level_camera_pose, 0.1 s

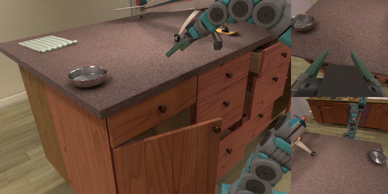R 102 295 948, -57 67 48, 65 0 76, 80. Camera 1308, -2 46 89, 100 5 0
R525574487443567548565500576080

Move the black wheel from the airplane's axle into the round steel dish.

R529572500445561557572500569080
